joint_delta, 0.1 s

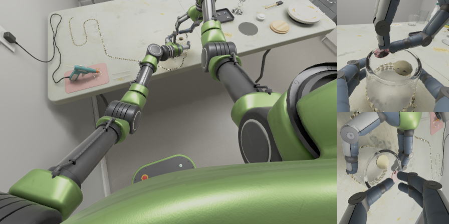R joints 15 58 49 0 -107 -88, 765 -307 115, 19 61 -77, 22 73 64, 6, tips 0 -7 144, 12 16 146, -12 16 145. L joints -33 44 45 70 -46 26, 745 -298 69, 77 -54 -34, -58 -82 0, 86, tips 0 51 145, 12 -51 146, -12 -53 146. Torso joints 432. Camera 92 -21 674, 39 -13 -91, -31 -95 0

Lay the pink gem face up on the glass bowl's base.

R509501500499499491501t500499500i500500500m500500500 L500500499500500500485t500491500i500508500m500508500
